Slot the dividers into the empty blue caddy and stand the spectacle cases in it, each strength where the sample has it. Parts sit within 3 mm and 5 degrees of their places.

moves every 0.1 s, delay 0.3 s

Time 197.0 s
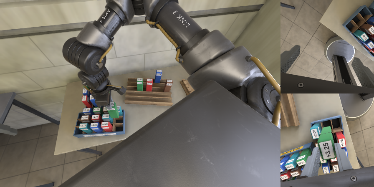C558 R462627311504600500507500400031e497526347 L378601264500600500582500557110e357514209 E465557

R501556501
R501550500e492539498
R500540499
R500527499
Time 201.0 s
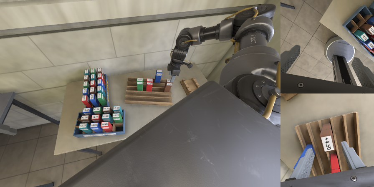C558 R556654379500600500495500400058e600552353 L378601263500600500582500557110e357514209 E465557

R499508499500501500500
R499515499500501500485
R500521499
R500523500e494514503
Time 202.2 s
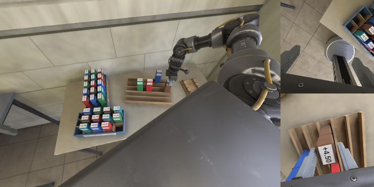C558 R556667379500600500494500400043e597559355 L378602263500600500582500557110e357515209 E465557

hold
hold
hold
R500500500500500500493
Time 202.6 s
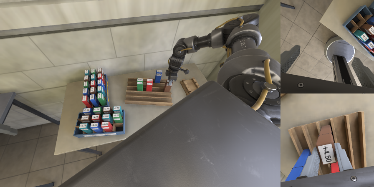C558 R556667379500600500494500400031e597560355 L378602263500600500582500557110e357515209 E465557

R500500500500500500504
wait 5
R500489500
R500477500
R499466499
R496462495500501500500
R484462485500506500500
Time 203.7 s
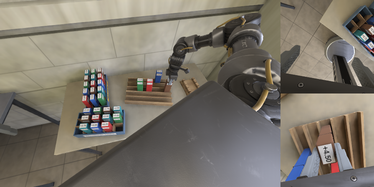C558 R556663379500600500494500400031e599557354 L378602263500600500582500557110e357514209 E465557

R472466475500513500500
R464471469499524500500
R460475466499535500500e476489513 Le501500500
R460480466500539500500e470489515
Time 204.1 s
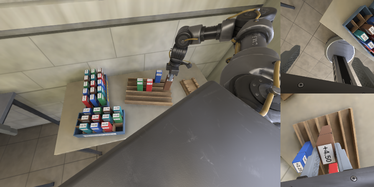C558 R549647374500600501485501401031e600552353 L378601263500600500582500557110e356515209 E465557

R462481466500540500500e464484515
R462482466499541500500e460480516
R462483467499541500500e455478515
R460485466500542500500e448476514
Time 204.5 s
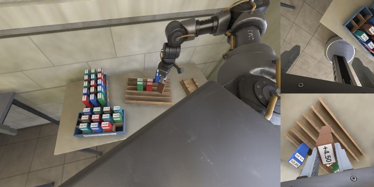C558 R533636359500600501436501423031e589546359 L378601263500600500582500557110e357514209 E465557

R461487466500542500500e445480510
R462486466500542500500e446482507
R462486466499542501500e445485502
R462487466500542501500e442485499
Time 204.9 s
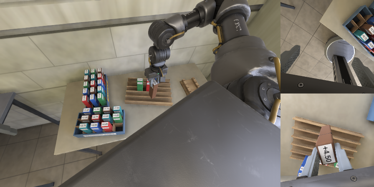C558 R517631345500600501404501473031e567537365 L378601263500600500582500557110e357514209 E465557

R462488466500541500500e441485496
R462490467499541500500e442486491
R461490467500542500500
R462491467500541500500
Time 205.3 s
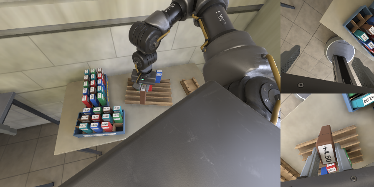C558 R498625329500600500408500539031e542531365 L378601263500600500582500557110e357514209 E465557

R462492467500541501500
R463493466500542501500
R463495467500540501500
R462499466500535501500e453497473
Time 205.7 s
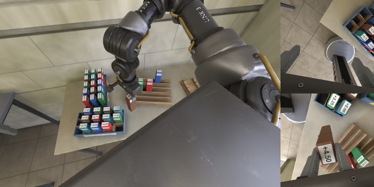C558 R482621315501600501447500585031e519526358 L378601263500600500582500557110e357514209 E465557

R463503467499527500500e457501473
R472508475499516500500
R484511486500506501500
R494508495
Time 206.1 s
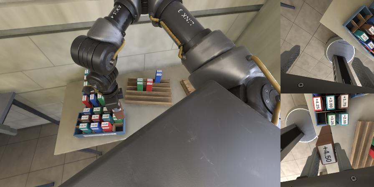C558 R468621302501600500487500599031e498525347 L378601263500600500582500557110e357514209 E465557

R500503500
hold
hold
R500511499
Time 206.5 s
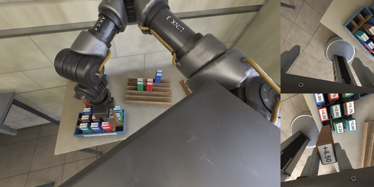C558 R463624298500600500493500600031e493528344 L378601263500600500582500557110e357514209 E465557

R500525499500501500500
R500540500
R501551501
R501559501e492548500
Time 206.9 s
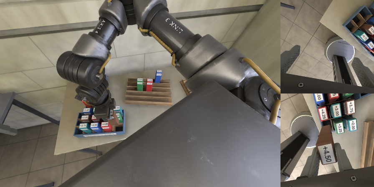C558 R463629298500600500493500600031e492532345 L378601264500600500582500557110e357514209 E465557

R501559500
R501552500
R501542500
R501529500
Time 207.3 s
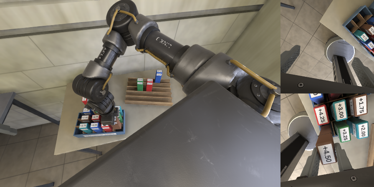C558 R463653298500600500494500600031e488553344 L378601263500600500582500557110e357514209 E465557

R500517500
R500508500
R500503500500500500510
R500501499500500500508
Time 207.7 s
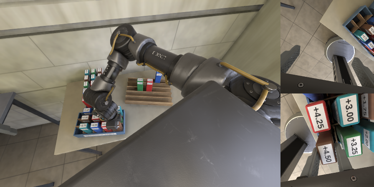C558 R464667298500600500494500600031e489565343 L378601263500600500582500557110e357514209 E465557

hold
hold
hold
hold
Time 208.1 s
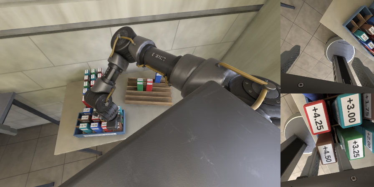C558 R464668298500600500494500600039e489565343 L378601263500600500582500557110e357514209 E465557

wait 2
R500489500
R501478501
R504471505e503473506
R509469510500500500519
R519474523500502500500
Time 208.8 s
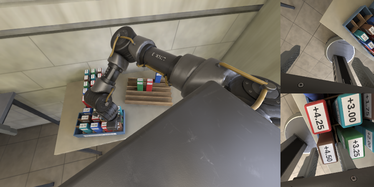C558 R464665298500600500494500600039e489562344 L378601263500600500582500557110e357514209 E465557

R530481536500504499500
R537488544500505499500
R540493547500506500500e557488531
R540497548500506500500e560491527
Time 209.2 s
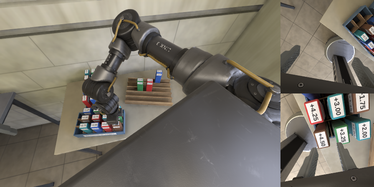C558 R470653306500600500496500600055e499551352 L378602264500600500582500557110e357514209 E465557

R538498546500506500500e560491522
R536498542500506500500
R532499538500505499500
R525500529500503499500
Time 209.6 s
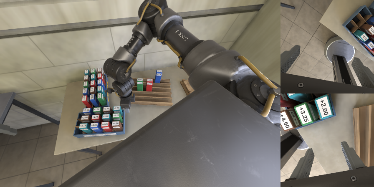C558 R486650325500600500504500600058e523547363 L378601263500600500582500557110e357514209 E465557

R516500520
R508500510500501500500
hold
hold
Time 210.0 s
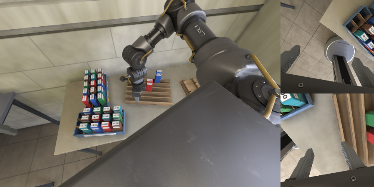C558 R498650340500600500510500599058e541546367 L378601263500600500582500557110e357514209 E465557

hold
B500500501
B500500511
B500500528
